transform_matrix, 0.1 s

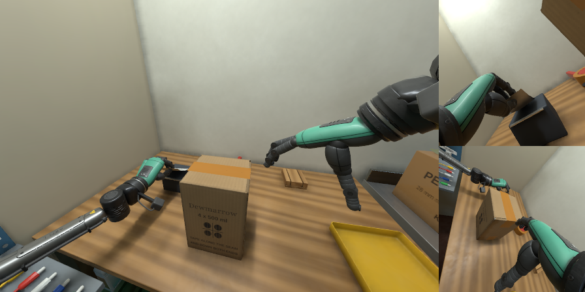R 404 -151 264, 4 4 -100, 74 67 6, 96, tips 15 -28 114, 21 121 115, 4 122 116, -13 122 112, -29 118 91. L 661 207 126, 80 -19 -57, -55 15 -82, 0, tips 15 -44 122, 22 -54 125, 1 -52 124, -10 -42 56, -22 -41 51. Base. Head 1 13. Camera 173 2 438, 92 2 -40, 2 -100 0
right matrix: -0.666 0.744 0.045 0.404 0.746 0.665 0.037 -0.151 -0.002 0.058 -0.998 0.264; gripper: 0.096; thumb: 0.015 -0.028 0.114; index: 0.021 0.121 0.115; middle: 0.004 0.122 0.116; ring: -0.013 0.122 0.112; little: -0.029 0.118 0.091
left matrix: -0.239 -0.547 0.802 0.661 -0.971 0.148 -0.189 0.207 -0.015 -0.824 -0.567 0.126; gripper: 0.000; thumb: 0.015 -0.044 0.122; index: 0.022 -0.054 0.125; middle: 0.001 -0.052 0.124; ring: -0.010 -0.042 0.056; little: -0.022 -0.041 0.051
base: 0.000 0.000 0.000
head: 0.020 0.235

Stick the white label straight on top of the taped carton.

right matrix: -0.666 0.745 0.044 0.404 0.746 0.665 0.037 -0.151 -0.001 0.057 -0.998 0.263; index: 0.021 0.122 0.114
left matrix: -0.240 -0.549 0.801 0.667 -0.971 0.145 -0.192 0.206 -0.011 -0.824 -0.567 0.153; thumb: 0.017 -0.066 0.112; index: 0.020 -0.038 0.118; middle: 0.005 -0.039 0.116; ring: -0.011 -0.043 0.056; little: -0.021 -0.041 0.051
